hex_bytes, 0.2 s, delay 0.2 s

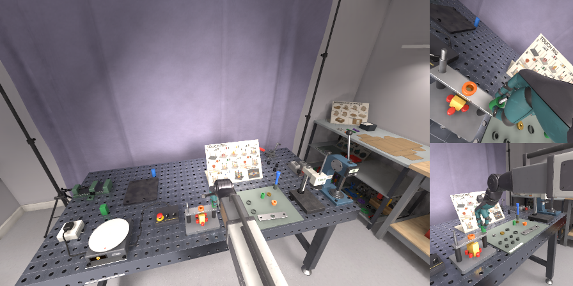R -7 732 687, -2 100 -1, -24 1 97, 17, tips 15 29 122, 23 60 122, 6 62 122, -8 29 64, -17 31 57. Base. Camera 1720, 0 47 88, 100 0 0

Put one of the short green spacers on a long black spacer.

800800800800800800FC180080080080480D80480580580D800800800800800800800800800
